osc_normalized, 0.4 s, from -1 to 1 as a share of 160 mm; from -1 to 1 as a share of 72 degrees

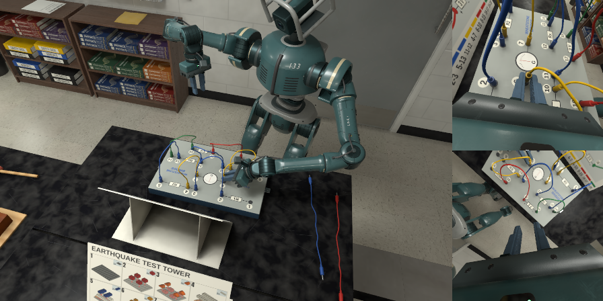R 401 -200 1170, 4 14 -99, 97 -25 0, 26. L 502 7 879, 19 -75 -64, -97 -25 1, 12. Base. Camera 1158 446 1883, -57 -38 -73, -58 82 2

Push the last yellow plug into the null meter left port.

[0.000, 0.000, 0.000, 0.000, 0.000, 0.000, 0.53, 0.000, -0.001, -0.022, 0.000, 0.000, 0.000, 1.00, 0.000, 0.000, 0.000]
